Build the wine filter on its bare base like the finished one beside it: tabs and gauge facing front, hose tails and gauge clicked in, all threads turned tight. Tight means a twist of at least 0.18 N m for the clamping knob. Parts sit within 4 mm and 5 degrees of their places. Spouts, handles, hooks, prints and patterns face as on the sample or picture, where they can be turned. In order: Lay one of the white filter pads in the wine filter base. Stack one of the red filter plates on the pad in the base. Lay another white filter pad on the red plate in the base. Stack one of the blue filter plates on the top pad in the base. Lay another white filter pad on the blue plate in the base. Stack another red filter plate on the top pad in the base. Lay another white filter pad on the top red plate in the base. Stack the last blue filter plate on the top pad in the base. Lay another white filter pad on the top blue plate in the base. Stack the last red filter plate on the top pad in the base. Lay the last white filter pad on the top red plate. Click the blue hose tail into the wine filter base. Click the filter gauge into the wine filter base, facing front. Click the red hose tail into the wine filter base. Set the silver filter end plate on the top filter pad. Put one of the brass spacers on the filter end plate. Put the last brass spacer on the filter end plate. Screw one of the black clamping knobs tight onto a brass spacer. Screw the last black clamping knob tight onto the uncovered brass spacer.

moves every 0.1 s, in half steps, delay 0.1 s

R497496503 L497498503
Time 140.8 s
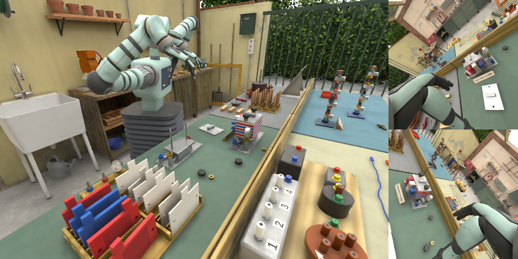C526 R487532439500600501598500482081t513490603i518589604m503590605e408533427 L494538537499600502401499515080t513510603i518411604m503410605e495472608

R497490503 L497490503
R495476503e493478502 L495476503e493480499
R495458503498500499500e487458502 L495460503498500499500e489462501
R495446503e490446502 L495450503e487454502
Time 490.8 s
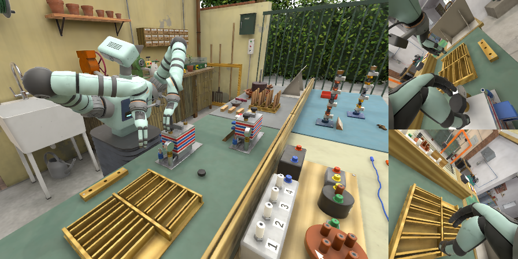C526 R451582396488599492529496404038t512514604i520564605m505565605e382525392 L468589443500600500515500599044t513489604i520432605m505433605e477504527

Lt500496500i500505500m501505500
Lt500496500i500505500
Lt500496500i500505500m500505500
Lt500496500i500505500m500505500
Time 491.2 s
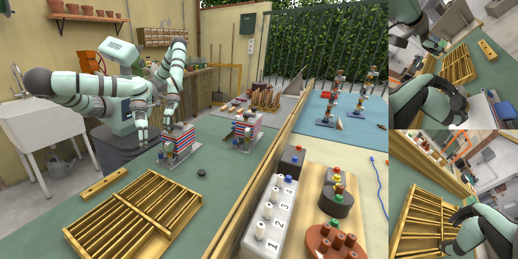C526 R451583396488599492529496404038t512514604i520564605m505565605e382525392 L469589443500600500515500599035t513485604i520437605m506437605e477504527

Lt500499500i500505500m500499500
Lt500494499i500503499m500503499
Lt501481495i499508498m500509497
Lt503470490i499514496m499515495
Lt502477493i499511497m499511496
Lt502477493i499513497m499513496
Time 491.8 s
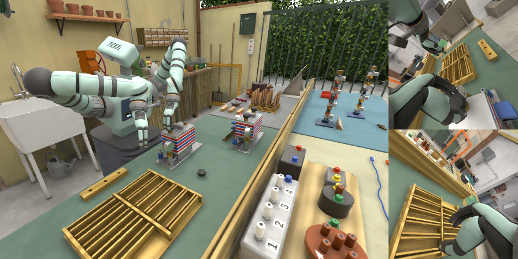C526 R451583396488599492529496404038t512514604i520564605m505565605e382525392 L469590444500600500515500599029t513482604i520440605m505439605e477504527

hold
L497494503500524500500
L497496503500568500500t502477493
L500496503499598502500t503474492
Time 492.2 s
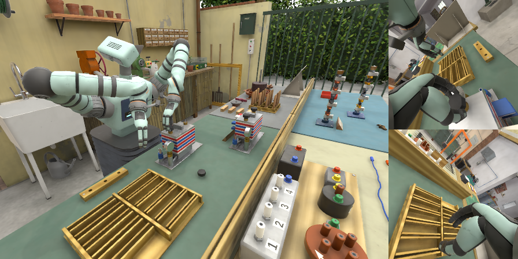C526 R451582396488599492529496404038t512514604i520564605m505565605e382525392 L468590444501600501538499593028t512482604i520442605m504440605e488512529

L503494503499606502500t504471490i498512496m501513495
L500494503499582502500t503468488i498514496m500515495
L497494500499540502500t502468487i497517495m500516494
Lt501468487
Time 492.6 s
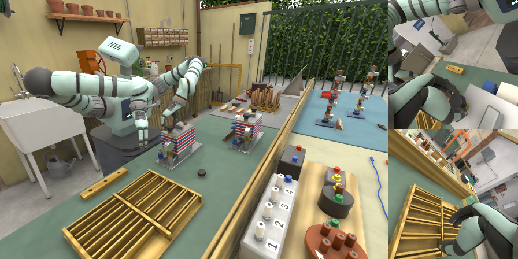C526 R451583396488599492529496404038t512514604i520564605m505565605e382525392 L469590444500600500582500557027t515481604i520441605m505441605e499529525

hold
Lt500470489i498514496m500514495
L497494503500524500500t499477493i499511497m501510496
L497494503498568499500t499475492i499512497m500511496
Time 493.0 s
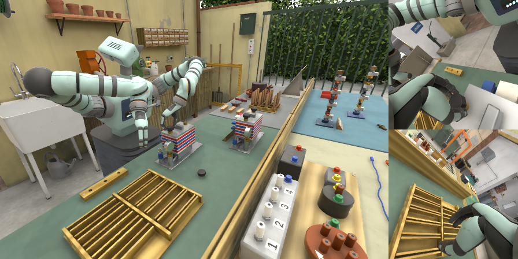C526 R451582396488599492529496404038t512514604i520564605m505565605e382525392 L469590444500600500586500551028t514481604i520441605m505440605e499531524

L499494502500598500500t500477493i499511497
L497494500500608500500t501473491i498513496m500513495
L494494500500582500500t502471489i498515495m500515494
L496494502500538500500t502467487i497516495m500516494
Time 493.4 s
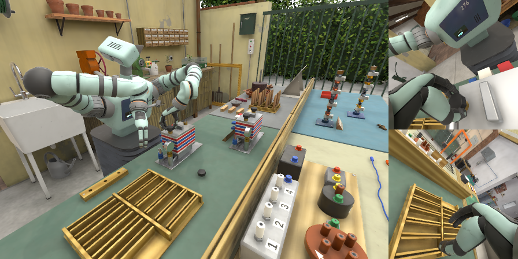C526 R451583396488599492529496404038t512514604i520564605m505565605e382525392 L469590444500600500599500483028t514481604i520442605m505440605e493537509

hold
hold
L496494502501534498500
L496494502501568498500
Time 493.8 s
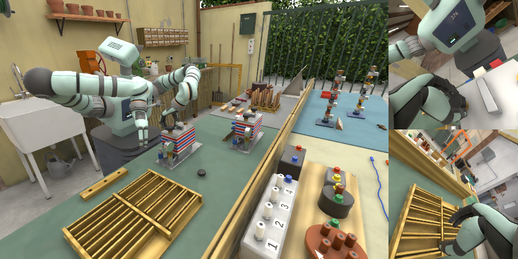C526 R451582396488599492529496404038t512514604i520564605m505565605e382525392 L469590444500600500595500469027t514481604i519442605m505441605e491537505

L496494502501578498500
L496494502500572500500
L493492502500544500500
hold
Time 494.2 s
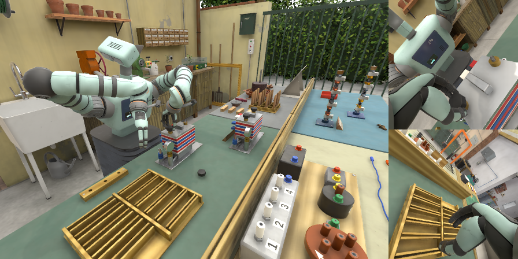C526 R451583396488599492529496404038t512514604i520564605m505565605e382525392 L469590443499600500570500429027t515481604i519441605m505441605e481537496

Lt499468487
hold
Lt498475492i499513497m500511496
Lt499491498i500504499m500504499
L495490503t500501500i500499500m500499500
L496492505t500501500i499499500m500499500
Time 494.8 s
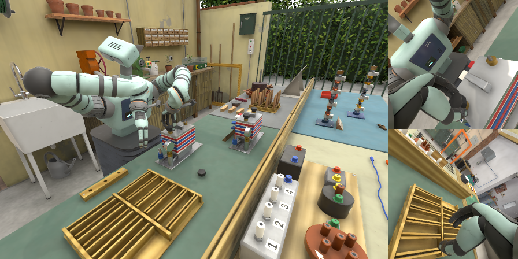C526 R451583396488599492529496404038t512514604i520564605m505565605e382525392 L469590443500600500569500428029t515482605i520440605m505440605e480537496

L496494505t500501500i499499500m500499500
Lt500501500i499498500m500498500
L496496505500492500500t499505499i499495499m500495499
L499496504498460499500t497510499i500488499m500490499
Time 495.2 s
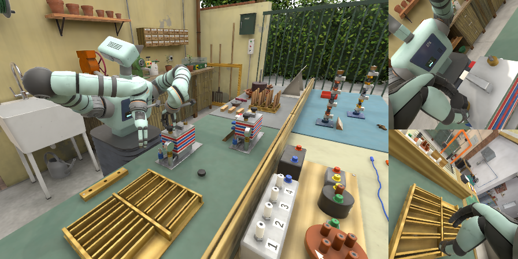C526 R451583396488599492529496404038t512514604i520564605m505565605e382525392 L468589443500600500571500430036t516486605i519437605m505437606e481537496

Re507502501 L500498506498426499500t496510499i500492500m500493500e552504544
L500498506500410500500t497505500i501496500
L500496506500406500500t499500500
L499498504499404502500
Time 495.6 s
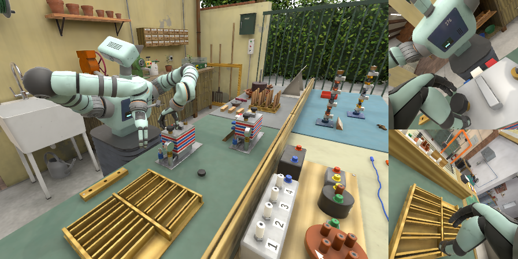C526 R451583396488599492529496404038t512514604i520564605m505565605e382525392 L469589443501600500597499476052t513494604i520429605m505430605e490537505

L497498503499402502500
L497496503499402502500e526470572
L499496504499404502500
L499496504499406502500
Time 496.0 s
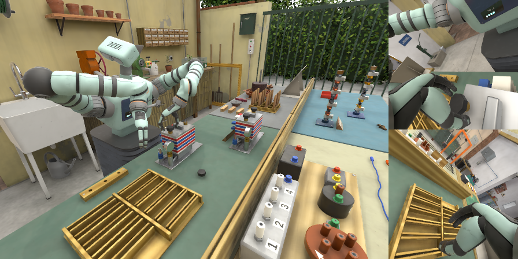C526 R451583396488599492529496404038t512514604i520564605m505565605e382525392 L469589443501600501588499547050t513493604i520429605m505430605e499532521

L497498503497406500500
L496496502500404500500
L496494502500412500500e396394490
L499494502497446500500
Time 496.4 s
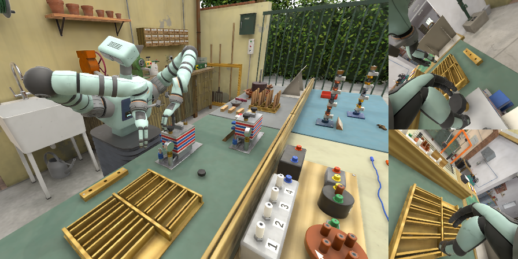C526 R451583396488599492529496404038t512514604i520564605m505565605e382525392 L468590444500600501528499596050t513493604i520429605m505430605e484509528

L502496501498480499500
L503498503
hold
hold
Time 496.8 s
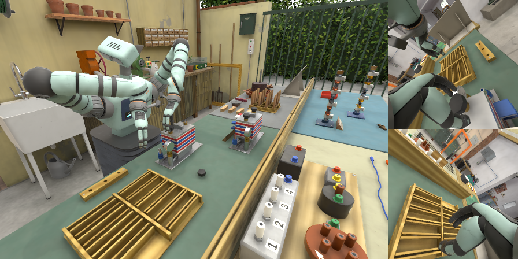C526 R451583396488599492529496404038t512514604i520564605m505565605e382525392 L469589443500600500519500598050t513493604i520429605m505430605e480506528

hold
Lt500493501i500506501m500505500
hold
Li500505500m500505500
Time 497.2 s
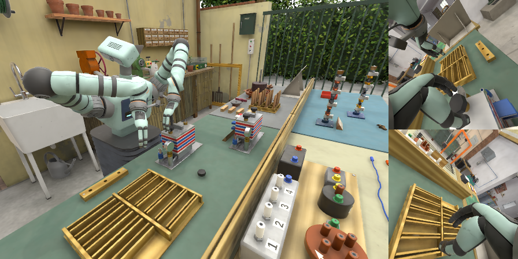C526 R451582396488599492529496404038t512514604i520564605m505565605e382525392 L469589443501600500520500598045t513490604i520432606m505432606e480506528

Lt500496500i500506500m500505500
Lt500496500i500506500m500505500
Lt500496500i500506500m500505500
Lt500496500
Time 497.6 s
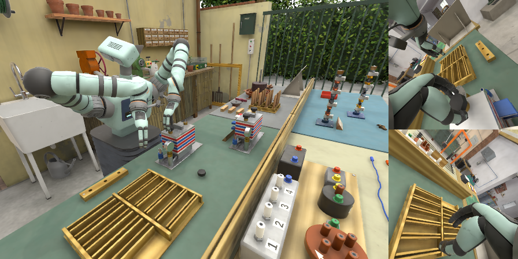C526 R451583396488599492529496404038t512514604i520564605m505565605e382525392 L469589443500600500520500598033t513484605i520439606m505438606e480506528

Lt500493499i499505499m500504499
Lt501480494i499510497m500509496
Lt503468489i498516495m500515494
Lt503466486i498518494m500517493
Lt503466486i497519494m500518493
L497496503500526500500
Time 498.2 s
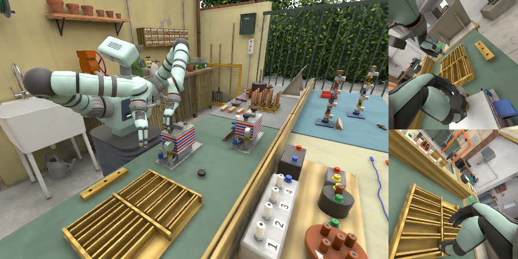C526 R451583396488599492529496404038t512514604i520564605m505565605e382525392 L469590444500600500520499598029t513481604i521441605m505439605e480506528

L496496502500568500500t503467487m499518493
L500496503499596502500t505466486
L502496504499606502500
L500494503499584502500
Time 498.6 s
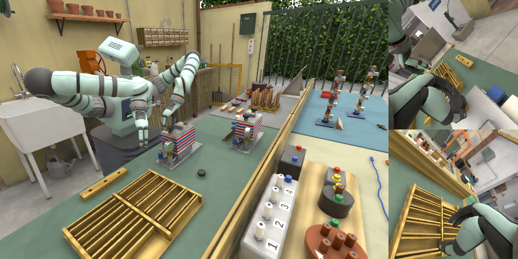C526 R451583396488599492529496404038t512514604i520564605m505565605e382525392 L469590444501600501574499567028t513482604i520441605m505440605e498527527

L499494502499540502500
L497494503499512502500
hold
hold
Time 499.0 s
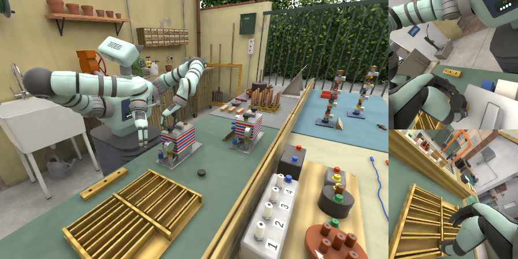C526 R451583396488599492529496404038t512514604i520564605m505565605e382525392 L469590444500600500585500552028t515482604i520441605m505440605e500531524

L497496503500546500500
L497496503500590500500
L499496502500604500500t501469488i499516495m500515494
L497496503500600500500t501466486i498518494m500516494
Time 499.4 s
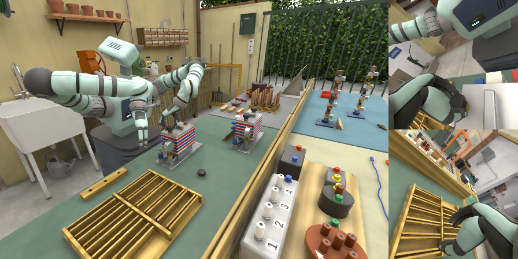C526 R451583396488599492529496404038t512514604i520564605m505565605e382525392 L469590444500600500599500511028t515482604i520441605m505440605e498535517

L496494502500562500500
L496494502500522500500t500466486
L496494505
hold
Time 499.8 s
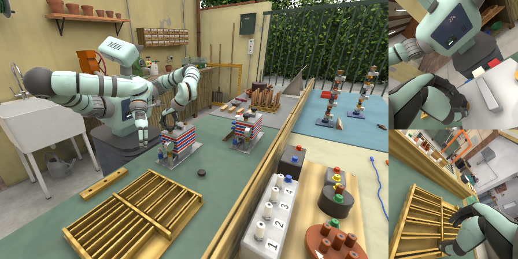C526 R451583396488599492529496404038t512514604i520564605m505565605e382525392 L469590443500600500596500474028t516482604i520441605m504441605e492537507

L497494503500506500500
L497494503500534500500
L497494503501562498500t498466486
L497494503501574498500
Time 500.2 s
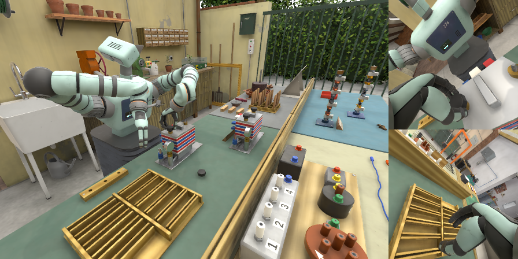C526 R451583396488599492529496404038t512514604i520564605m505565605e382525392 L469590443500600500587500451028t515482604i520441605m504441605e487538501

L495494503500572500500
L495494503500546500500
hold
Lt497466487
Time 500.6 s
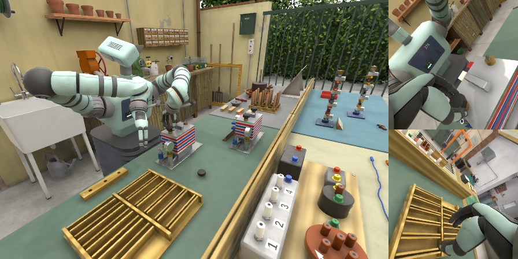C526 R451583396488599492529496404038t512514604i520564605m505565605e382525392 L469590443499600500566501425028t515482604i520441605m504441605e480537495

hold
Lt498474491i499514496m500512495
L496492505t499491498i500505499m500504499
L496492505498502499500t500501500i500499500m500499500
Lt500501500i499499500m500499500
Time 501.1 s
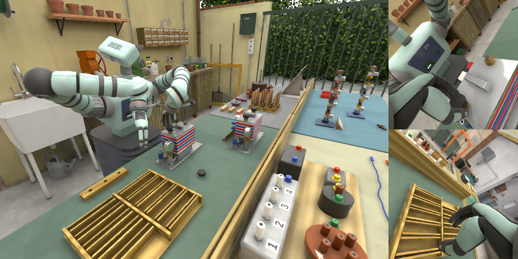C526 R451583396488599492529496404038t512514604i520564605m505565605e382525392 L469590443500600500565500424031t516484605i520440606m504440605e479537495

L497496503t499501500i499498500m500498500
L497496503500498500500t499501500i499498500m500498500
L499498504500490500500t498505500i500495500m500495500
L500498506500458500500t497510499i500489499m500490499
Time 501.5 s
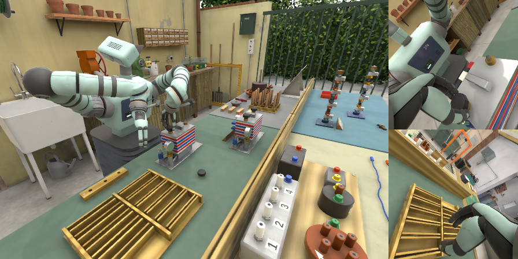C526 R451583396488599492529496404038t512514604i520564605m505565605e382525392 L469589443500600500567500426037t516486605i519437606m504437606e480537496

L500498506500426500500t497508500i500491500m501492500e553504542
L500498506500410500500t498504500i500496500
L499496504500406500500t499500500m501499500
L499496504500404500500
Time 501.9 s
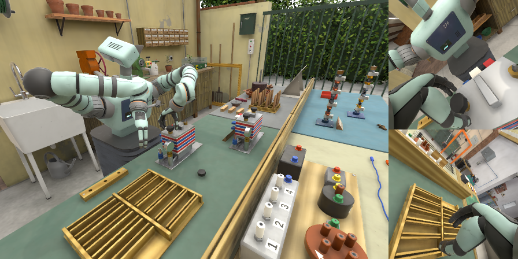C526 R451583396488599492529496404038t512514604i520564605m505565605e382525392 L469590443501600500596499471052t513494605i520429605m505429605e489537504

L499496504499402502500
L497496503497404500500
L497496503497404500500
L500496503499404502500
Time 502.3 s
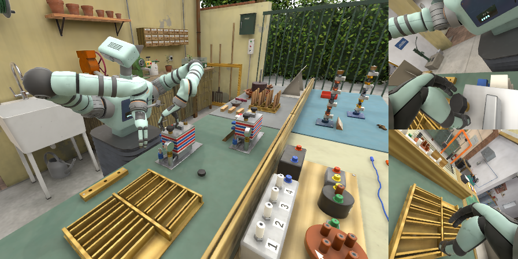C526 R451583396488599492529496404038t512514604i520564605m505565605e382525392 L469590443501600501591499542050t513493604i520429605m505430605e499533520

L500496503499404502500
L497496503497404500500
L495496503499412502500e411394500
L496494502499446502500
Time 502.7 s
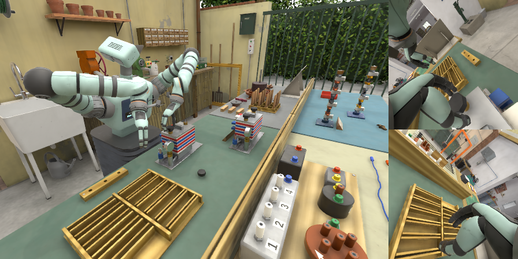C526 R451582396488599492529496404038t512514604i520564605m505565605e382525392 L468590444500600500533500594050t513493604i520429605m505430605e488512529

hold
hold
L505498504500500500500
Lt500497500i500502500m500503500
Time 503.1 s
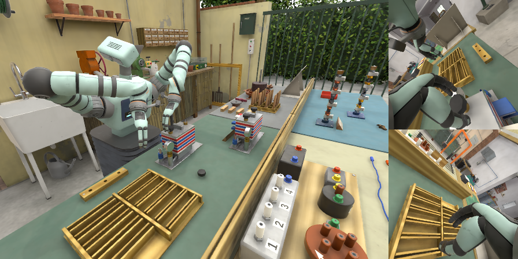C526 R451583396488599492529496404038t512514604i520564605m505565605e382525392 L469589443500600500525500597050t513493604i520429605m505430605e484509529

Lt500494500i500505500m500505500
hold
Lt500495500i500505500m500505500
Lt499496500i500505500m500505500
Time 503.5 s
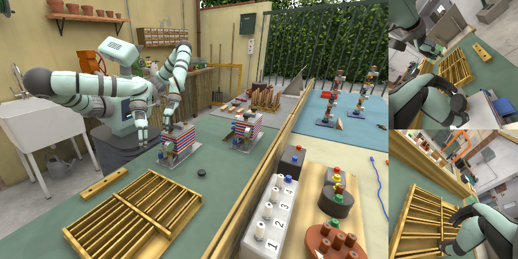C526 R451582396488599492529496404038t512514604i520564605m505565605e382525392 L469589444500600500525500597040t513487604i520434606m505434605e484509529

Lt499496500i500505500m500505500
Lt500496500i500505500m500505500
Lt500496500i500506500m500499500
Lt500499500i500501500m500501500
Lt501487497i500506498m500507498
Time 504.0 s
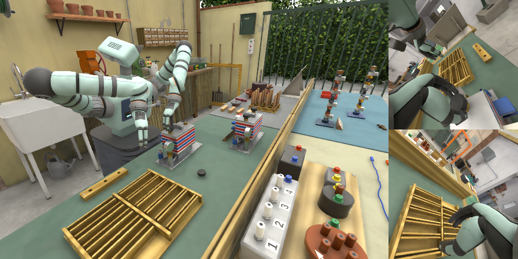C526 R451583396488599492529496404038t512514604i520564605m505565605e382525392 L469589443500600500525500597033t513484605i520439606m505437605e484509529

Lt502475493i499512497m500514496
Li499513497
Lt502476493i498514497m499514496
Lt502475492m499514495
L497498503500508500500i498514496
L497498503501544498500t503474491
L500498503501584498500t503472491i498515496m500515495
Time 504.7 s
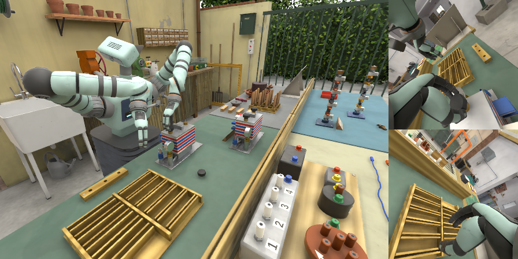C526 R451583396488599492529496404038t512514604i520564605m505565605e382525392 L469589443500600500527500596030t512482604i520441605m505439605e485510529

L502498504500604500500t503468488i498515495m500516494
L500498503499602502500t502466487i498517495m500516494
L497498503497564503500t500467487
L497498503499522502500
